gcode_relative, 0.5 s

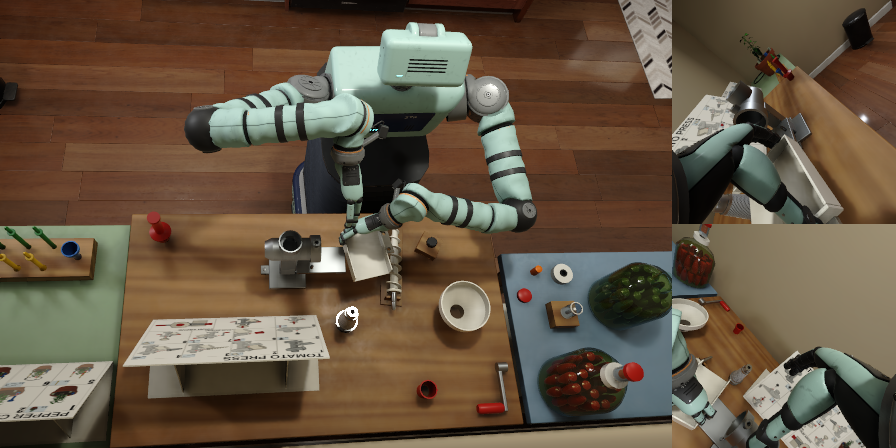R 400 -167 1153, 0 0 -100, 100 0 0, 81, tips 13 -10 103, 18 89 104, 3 90 105. L 381 -97 904, 1 0 -100, -18 98 0, 81, tips 13 17 100, 18 -91 103, 4 -91 104. Base. Camera 859 -370 2173, -37 15 -92, 11 99 12

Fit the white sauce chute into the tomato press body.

T1 G91 G1 X0.0 Y-0.4 Z-0.1
T2 G91 G1 X-20.1 Y-36.4 Z-3.4 A-0.2 B0.1 C-10.4 S80.0
T2 M100 (thumb) 1.1 0.3 -0.1
T2 M100 (index) 0.0 0.9 -0.1
T2 M100 (middle) 0.0 1.2 0.5
